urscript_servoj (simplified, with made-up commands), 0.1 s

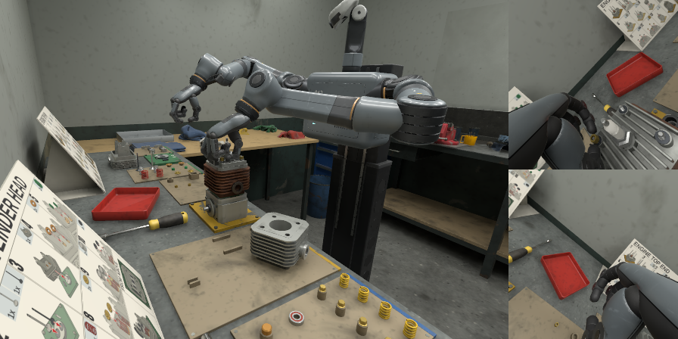R joints 58 109 -55 133 75 -57 58, 529 -328 236, 0 0 -100, 100 -10 0, 9, tips 17 28 107, 26 64 109, 6 43 74, -13 40 67. L joints 70 46 -65 113 51 -75 61, 581 -14 175, 0 2 -100, -93 36 1, 7, tips 18 -30 108, 25 -62 109, 6 -44 73, -13 -40 65. Torso joints 671. Base. Camera 976 584 379, -62 -73 -29, -77 64 4
right: servoj([1.0163, 1.8958, -0.9610, 2.3164, 1.3045, -1.0006, 1.0117])
right: rq_move(231)
right: set_thumb([0.017, 0.028, 0.107])
right: set_index([0.026, 0.064, 0.109])
right: set_middle([0.006, 0.043, 0.074])
right: set_ring([-0.013, 0.040, 0.067])
left: servoj([1.2209, 0.8019, -1.1262, 1.9675, 0.8839, -1.3120, 1.0575])
left: rq_move(237)
left: set_thumb([0.018, -0.030, 0.108])
left: set_index([0.025, -0.062, 0.109])
left: set_middle([0.006, -0.044, 0.073])
left: set_ring([-0.013, -0.040, 0.065])
set_torso([0.671])
set_base([0.000, 0.000, 0.0000])

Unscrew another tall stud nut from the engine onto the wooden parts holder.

right: servoj([1.0158, 1.8955, -0.9610, 2.3157, 1.3046, -1.0001, 1.0108])
right: set_thumb([0.018, 0.027, 0.107])
right: set_ring([-0.013, 0.040, 0.066])
left: servoj([1.2068, 0.8525, -1.0712, 1.9135, 1.1528, -1.1002, 0.5193])
left: rq_move(232)
left: set_thumb([0.018, -0.029, 0.108])
left: set_index([0.026, -0.063, 0.109])
left: set_middle([0.006, -0.044, 0.074])
left: set_ring([-0.013, -0.041, 0.067])
